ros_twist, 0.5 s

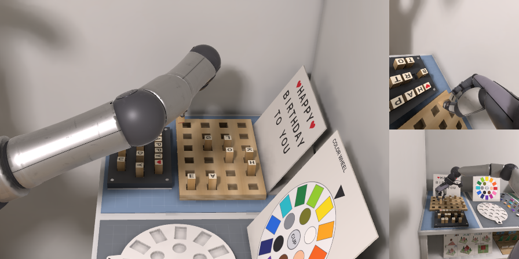R 574 -68 95, 0 0 -100, 37 93 0, 4, tips 12 27 105, 13 52 105, 5 37 56, -8 35 50. Base. Camera -194 -986 927, 53 60 -60, 77 -64 4

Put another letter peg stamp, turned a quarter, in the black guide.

twist: {linear: {x: -0.086, y: 0.048, z: 0.000}, angular: {x: -0.01, y: 0.00, z: 1.39}}
gripper: {position: 0.000}
thumb: {thumb_x: 0.000, thumb_y: 0.000, thumb_z: 0.000}
index: {index_x: 0.000, index_y: 0.000, index_z: 0.000}
middle: {middle_x: 0.000, middle_y: 0.000, middle_z: 0.000}
ring: {ring_x: 0.000, ring_y: 0.000, ring_z: 0.000}
cmd_vel: {linear: {x: 0.000, y: 0.000}, angular: {z: 0.000}}
